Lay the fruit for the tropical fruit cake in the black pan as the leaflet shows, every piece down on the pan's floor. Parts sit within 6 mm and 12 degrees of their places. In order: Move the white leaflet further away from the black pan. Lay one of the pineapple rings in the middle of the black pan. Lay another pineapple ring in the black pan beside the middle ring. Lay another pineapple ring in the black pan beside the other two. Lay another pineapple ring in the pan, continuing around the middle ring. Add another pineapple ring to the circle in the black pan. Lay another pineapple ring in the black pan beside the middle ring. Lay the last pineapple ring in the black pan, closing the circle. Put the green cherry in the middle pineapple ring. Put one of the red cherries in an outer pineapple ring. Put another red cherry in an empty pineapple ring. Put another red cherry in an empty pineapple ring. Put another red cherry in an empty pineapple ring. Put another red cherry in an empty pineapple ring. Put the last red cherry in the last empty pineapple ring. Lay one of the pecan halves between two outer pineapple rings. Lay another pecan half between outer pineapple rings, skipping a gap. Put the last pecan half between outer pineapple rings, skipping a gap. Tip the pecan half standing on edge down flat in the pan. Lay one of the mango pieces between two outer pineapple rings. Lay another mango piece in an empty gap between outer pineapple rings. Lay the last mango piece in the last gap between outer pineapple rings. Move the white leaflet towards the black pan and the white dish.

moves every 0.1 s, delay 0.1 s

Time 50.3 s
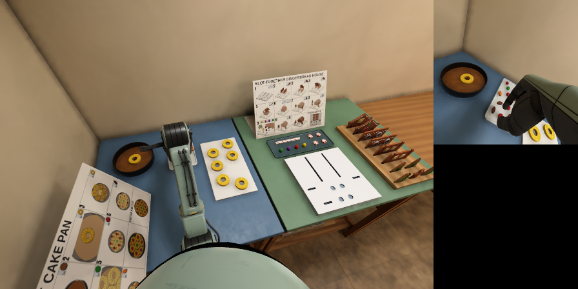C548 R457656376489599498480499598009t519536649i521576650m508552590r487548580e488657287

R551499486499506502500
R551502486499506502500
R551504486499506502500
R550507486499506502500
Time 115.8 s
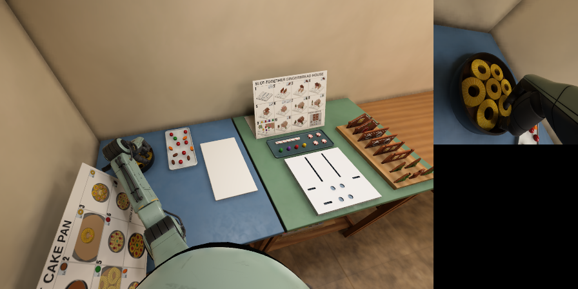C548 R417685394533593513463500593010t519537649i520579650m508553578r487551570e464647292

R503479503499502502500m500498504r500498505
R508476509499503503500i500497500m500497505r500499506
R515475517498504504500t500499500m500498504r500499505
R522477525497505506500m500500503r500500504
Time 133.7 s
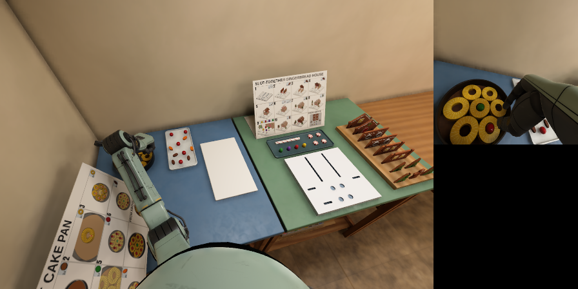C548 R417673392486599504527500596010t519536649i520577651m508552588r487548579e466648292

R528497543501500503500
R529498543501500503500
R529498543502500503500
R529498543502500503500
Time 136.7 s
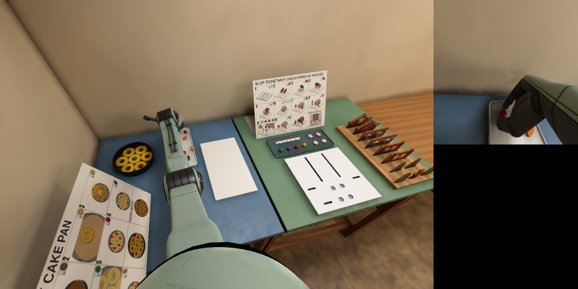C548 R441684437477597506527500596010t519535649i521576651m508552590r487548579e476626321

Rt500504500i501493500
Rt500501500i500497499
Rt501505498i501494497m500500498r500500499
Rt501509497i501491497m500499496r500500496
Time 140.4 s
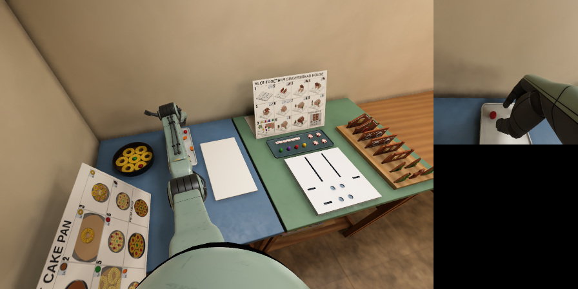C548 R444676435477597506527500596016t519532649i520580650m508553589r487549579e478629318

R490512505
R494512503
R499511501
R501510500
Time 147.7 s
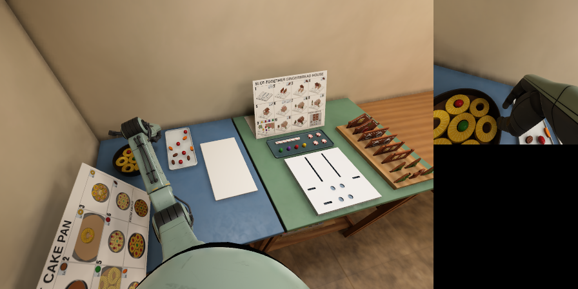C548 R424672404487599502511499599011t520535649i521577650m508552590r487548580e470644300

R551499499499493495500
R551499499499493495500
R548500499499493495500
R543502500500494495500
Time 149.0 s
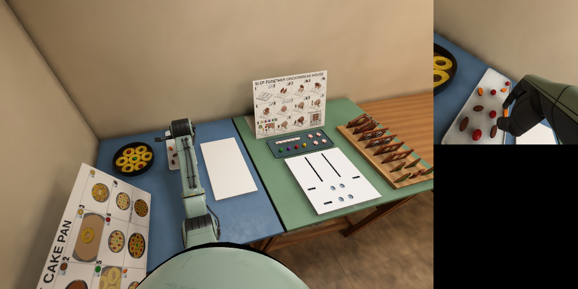C548 R463675404500600500493500600011t520535649i521577650m508552590r487548580e488651296

R490514502
R492517502t500497500
R498516501
R501513500
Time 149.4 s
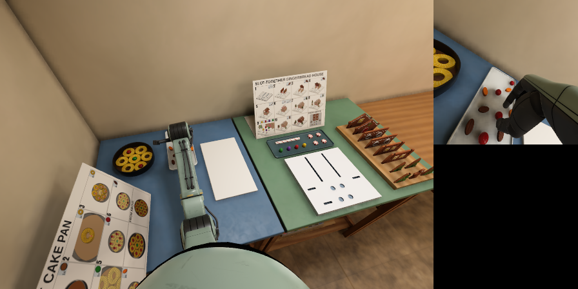C548 R461681404500600500493500600015t519532649i520580650m508553590r487548580e487651296

R501508499
hold
R500501500
hold
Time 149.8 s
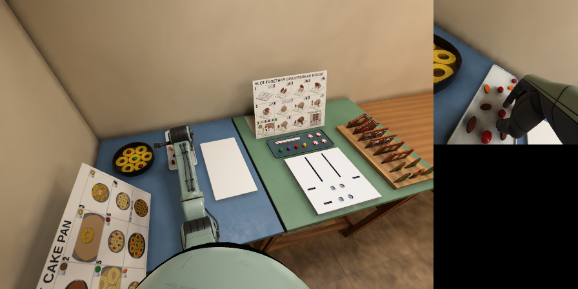C548 R461684404500600500493500600016t519531649i520580650m508553590r487548580e487652295

hold
Rt500503500i500497500
Rt500507500i501494500
Ri501494500
Rt500505500i501493500
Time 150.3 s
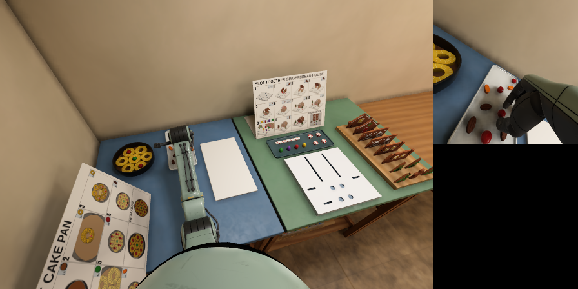C548 R461684404500600500493500600013t520533649i521579651m508553590r487548580e488652295

Rt500505500i500494500
Rt500505500i500494500
Rt500503499i500496499
Rt500507497i501493497m500500497r500500498
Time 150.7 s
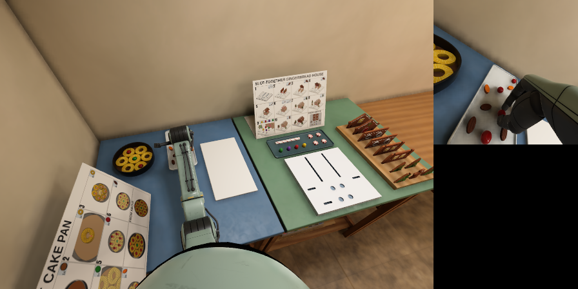C548 R461684404500600500493500600004t519539649i521572651m508553590r487548580e488652295

Rt501510496i502489495m500499496r500500496
hold
R500499500t501511497i502490497m500500496r500500496
R500494500m500500496r500500497
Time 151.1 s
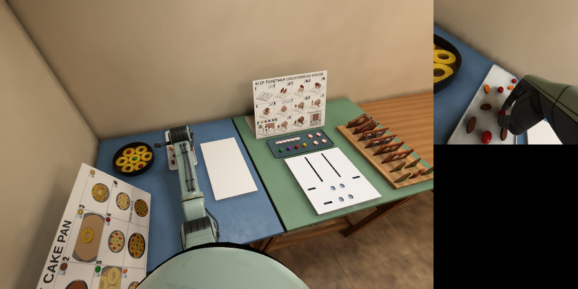C548 R461684404500600500493500600002t519539648i521570650m508552586r487548576e488652295

R499488500m500500496r500500497
R496482499m500500496r500501497
R490479498
R477482497m500500496r500501497
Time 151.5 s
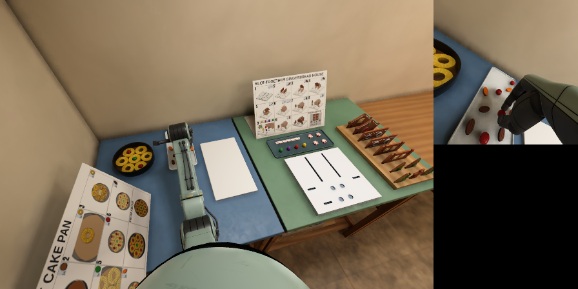C548 R460681404500600500493500600002t519540648i522570650m508552582r487548573e487651296

R464487496
R455491494m500501497r500501497
R451493494
R449493493500499500500
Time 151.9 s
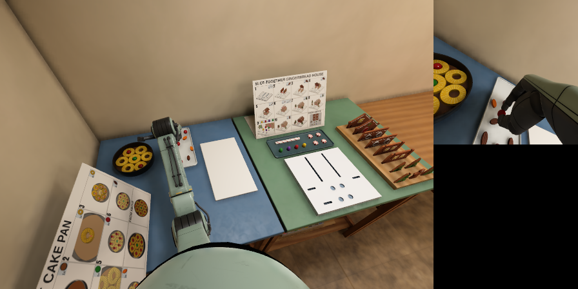C548 R445673402500600500493500600002t519540648i522570650m508553577r487550569e480648298

R450493493m500501499r500502499
R454495494
R460499494
R473506496
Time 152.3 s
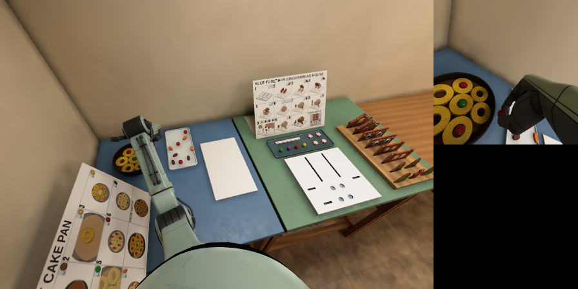C548 R424670400500600500492500600003t519540648i522570650m508554576r487552567e469644300

R485510498
R494508499
hold
hold
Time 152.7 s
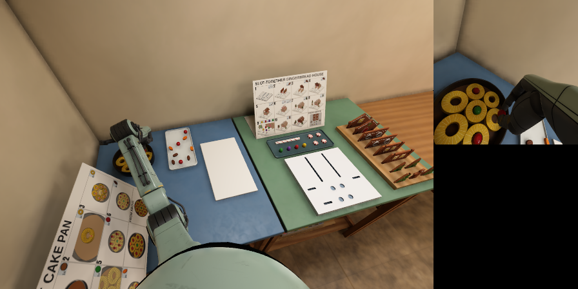C548 R415673398501600500492500600003t519540648i522570650m508554576r487552567e465642299

hold
hold
R501507501
R503515502
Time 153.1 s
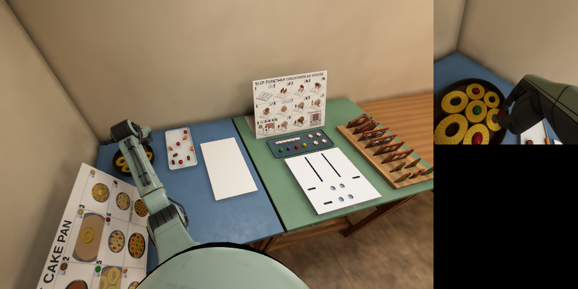C548 R415674399500600500492500600003t519540648i522570650m508554576r487552567e465643299

R503518501
R501515501
R500511500t502510497i501490497
R499507500
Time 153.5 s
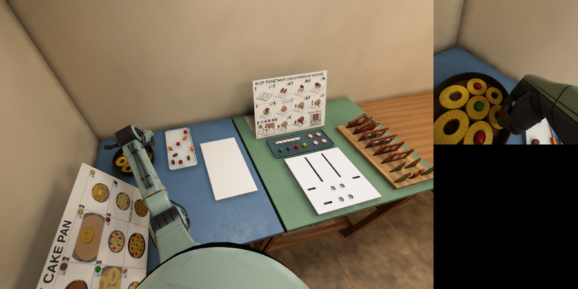C548 R416681399500600500492500600003t519540648i522570650m508554576r487552567e467644298

hold
R500501499
hold
hold
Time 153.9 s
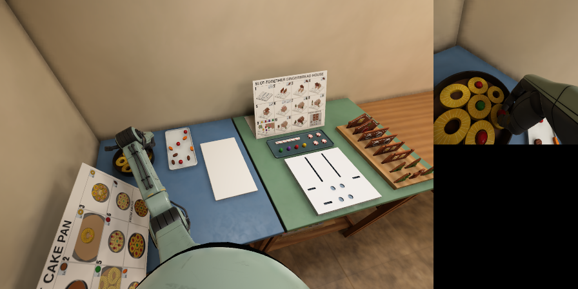C548 R416682399500600500492500600003t520540648i521571650m508554576r487552567e467644298

Rt501507498i501492498
Rt500502499i500497499
Rt500499500i500501500
hold
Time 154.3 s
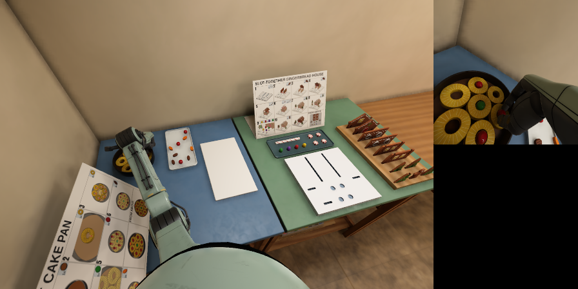C548 R416682399500600500492500600004t520539648i521571650m508554576r487552567e467644298

Ri500501500
Rt500499500i500501500
Rt500497500i499503500
Rt500496500i499504500
Rt500498500
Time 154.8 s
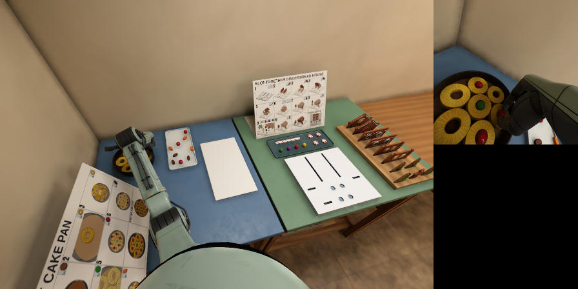C548 R416682399500600500492500600007t520537648i521573650m508554576r487552567e467644298

Ri500501500
R500499500t500501500
R500494500
R501488501i500501500m500498503r500498503
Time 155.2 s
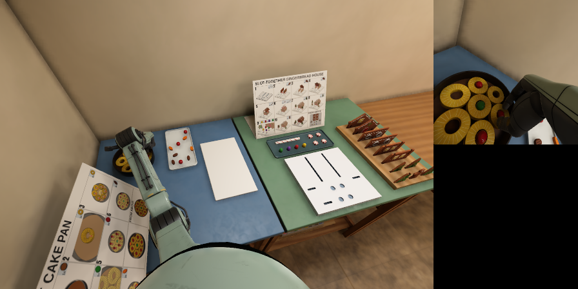C548 R416682399500600500492500600010t520536648i521576650m508554576r487552567e467644298

R504482502500498500500m500500505r500497507
R510479505500495500500t500499500m500499509r500497508
R521484512500491500500m500499508r500498507
R531491518499488500500m500501505r500499505
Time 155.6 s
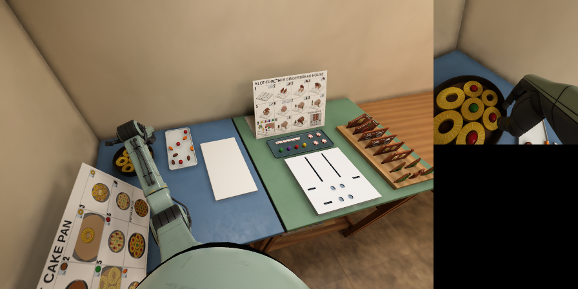C548 R419674401500600501486500599010t520536648i521577651m508553583r487549575e468643299

R538495522499486500500m500500503r500500504
R542497524500485500500m500500503
R544498524500484501500m500500502
R543498524500484501500m500500502
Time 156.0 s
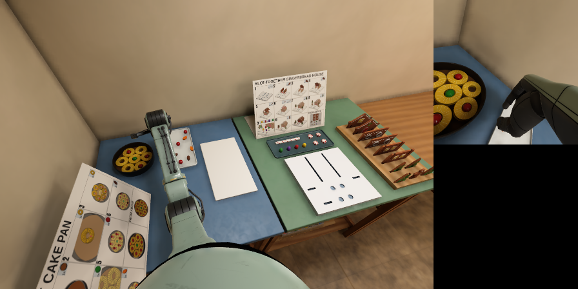C548 R436672410501600500465500594010t520535648i521577651m508552588r487548579e477642306

R538499522500486500500
R532502518500488500500
R522506512500491500500
R513510507500495500500
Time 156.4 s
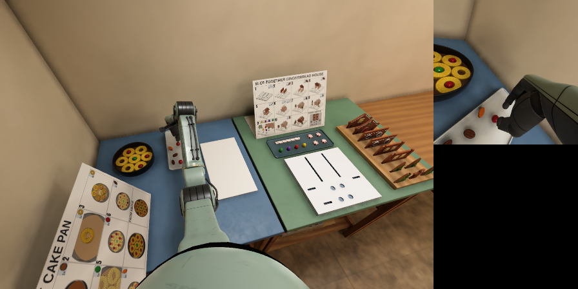C548 R452673419500600500446500584010t520535648i521577651m508552589r487548580e487637314

R506507503
hold
R500500499501500500500
hold
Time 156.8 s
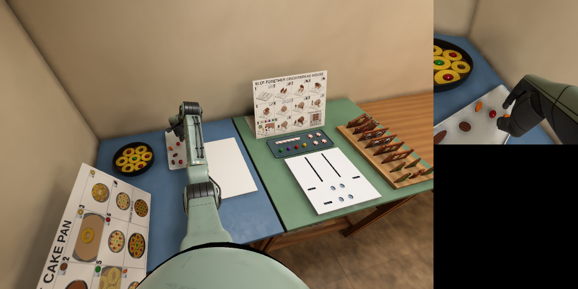C548 R454675420500600500444500583010t520535648i521577651m508552589r487548580e489635316

hold
hold
R494508499t500497500i499503499
R489515498
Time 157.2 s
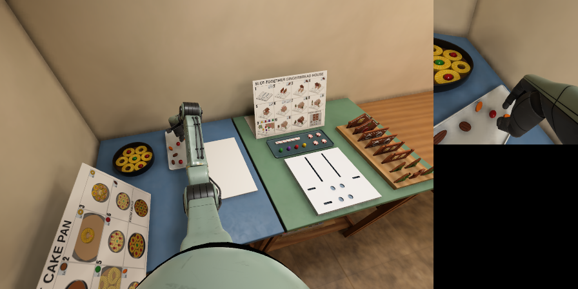C548 R454675420500600500443500582011t520535648i521577650m508552589r487548580e489636315

R492517498t500497500i499503500
R497516499
R500512500
R501507500
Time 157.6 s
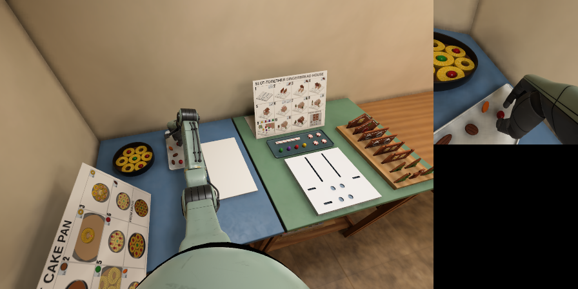C548 R451683420500600500443500582016t519532648i520580650m508552589r487548580e488637314

R501504500
hold
hold
hold
Rt500504500i500496500
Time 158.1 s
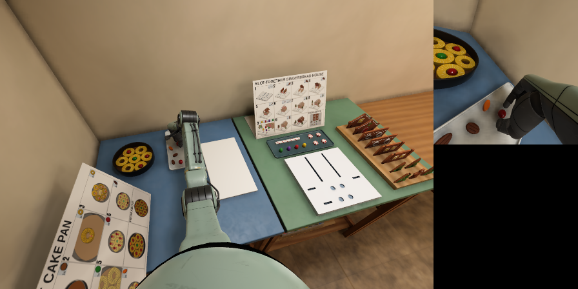C548 R451684420500600500443500582016t519532648i520580650m508552589r487548580e488637313

Rt500505500i501494500
Rt500505500i501494500
Rt500504500i501494500
Rt500503500i501495500
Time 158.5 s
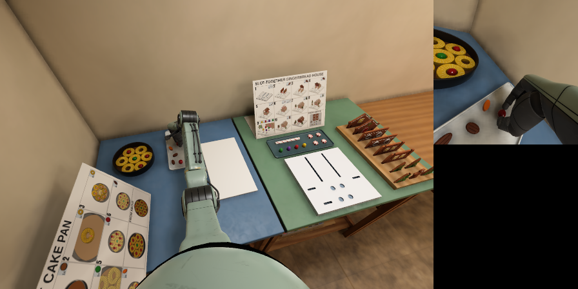C548 R451684420500600500443500582008t520537648i521575650m508552589r487548580e488637313

Rt500503500i501494500
Rt500501500i500497499
Rt500505499i500495498m500500498r500500499
Rt501509497i501492497m500500496r500500496
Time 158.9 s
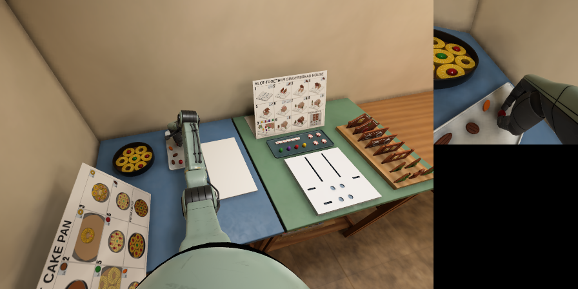C548 R451684420500600500443500582005t519537649i521571650m508552589r487548580e488637314

R500500500t501510497i501491497
R500497500t501511497i501490497m500500496r500500496
R500491500m500500496r500500497
R497485499m500500496r500500497
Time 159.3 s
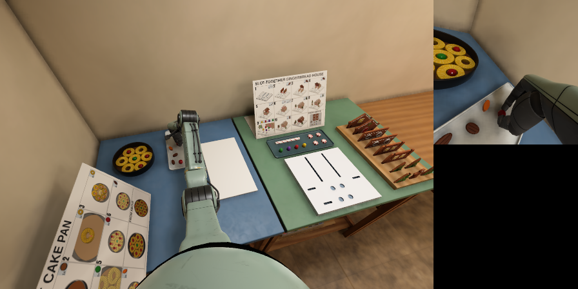C548 R451683420500600500443500582003t519539648i521570650m508553584r487549575e488637313

R493480497m500500496r500501497
R485481493
R473486488m500500496r500501497
R463491484
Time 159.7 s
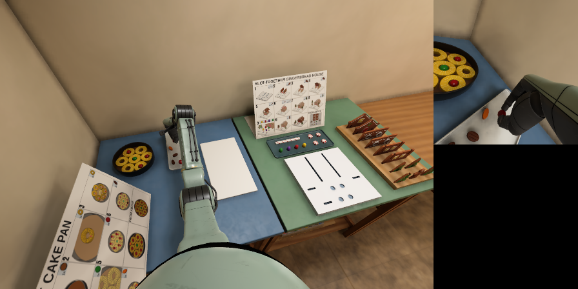C548 R446676417500600500444500583003t519539648i521570650m508553580r487549571e486637313

R457494481m500501497r500501497
R454496479
R454496479
R454495479r500501499
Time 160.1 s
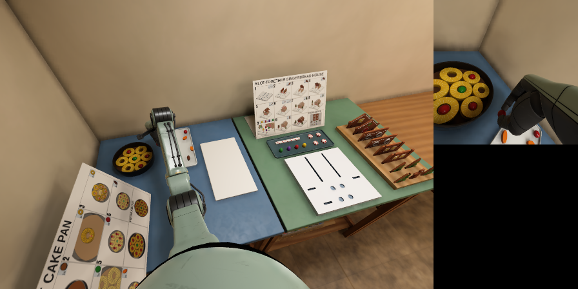C548 R427673409500600500444500583003t519539648i521570650m508554576r487551568e478639309

R453495479
R453495479
R453495479
R456497480
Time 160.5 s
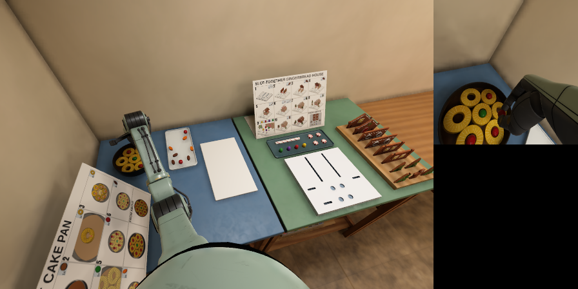C548 R406671400500600500444500583003t519539648i521570650m508554576r487551567e468638306

R461500482
R470504486
R481508491
R490509495
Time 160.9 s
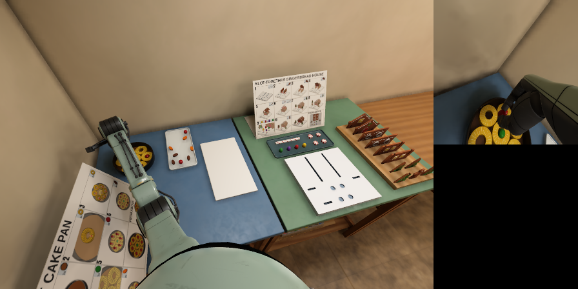C548 R391672393500600500444500583003t519539648i521570650m508554576r487551567e459637303

hold
hold
hold
R500500500
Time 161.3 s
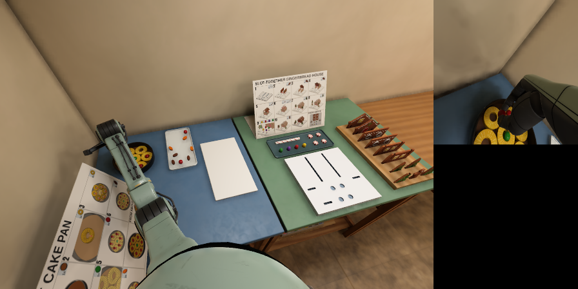C548 R389674392500600500443500582003t519539648i521570650m508554576r487551567e458637302

Rt502510497i501491497m500500499
hold
hold
R498507500
R495514500
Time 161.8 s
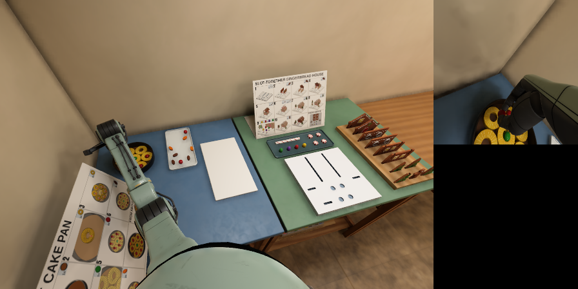C548 R389674392500600500443500582003t519539648i521570650m508554576r487551567e458637302

R496517499
R499516500
R500512500
R500507500
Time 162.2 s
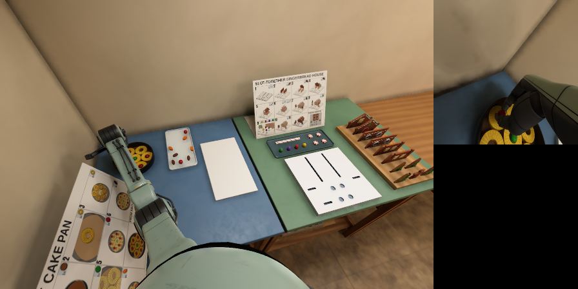C548 R387680392500600500443500582003t519539648i521570650m508554575r487551567e458637301

R500503500
hold
hold
hold
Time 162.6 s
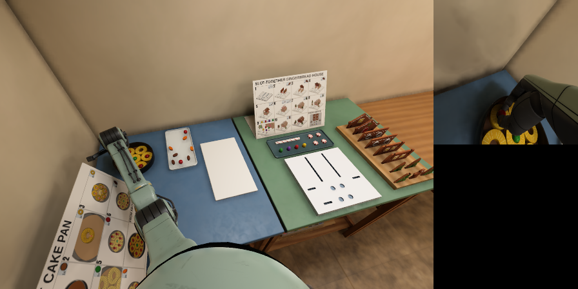C548 R387682392500600500443500582003t519539648i521570650m508554575r487551567e458637301

Rt501505499i501496499
Rt500499500i500499500
Ri500501500
hold
Rt500500499i500501500
Rt500499500i500501500
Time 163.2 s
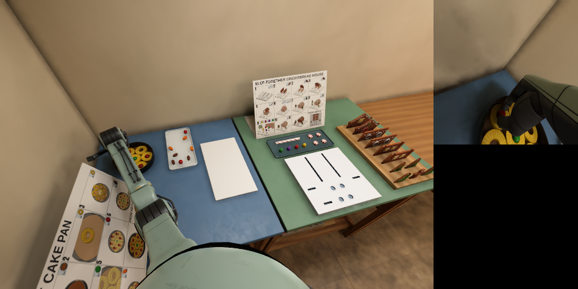C548 R387682392500600500443500582006t519537648i521572650m508554575r487551567e458637301

Rt500497500i499503500
Ri499504499m500500501r500499501
Ri499504500m500499506r500498506
Rt501500500m500499505r500497508
